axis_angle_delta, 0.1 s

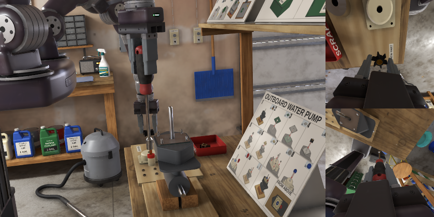R 331 -304 432, -2 0 -100, 58 -82 -1, 32. L 383 385 93, 1 1 -100, -96 29 -1, 46. Base. Camera 267 -1110 533, 12 97 -23, 99 -14 -7

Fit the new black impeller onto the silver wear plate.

right position: 0.0 -0.1 0.0; rotation: 0.94 -0.33 0.03 0.1; gripper: 2.3
left position: 0.1 -3.9 3.9; rotation: -0.18 0.30 0.94 1.6; gripper: 4.6
base: 0.0 0.0 0.0
